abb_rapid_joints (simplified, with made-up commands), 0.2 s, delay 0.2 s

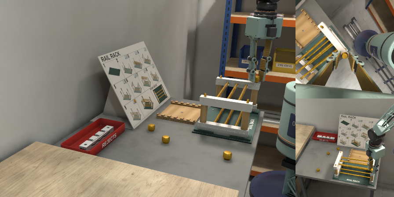R joints 21 5 143 0 32 -86, 395 -139 970, 0 0 -100, -90 43 0, 37. Torso joints 14. Base. Camera 1700 452 1316, -69 -65 -32, -69 72 3
MoveAbsJ [20.9,5.3,143.0,0.1,31.7,-85.5], v10, fine, tool0;
g_MoveTo 36.5;
Set_torso [14.2];
Set_base [0.0,0.0,0.0];

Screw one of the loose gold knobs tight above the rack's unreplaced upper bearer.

MoveAbsJ [20.8,5.3,142.9,0.1,31.8,-124.3], v10, fine, tool0;
Set_base [0.0,0.2,0.0];
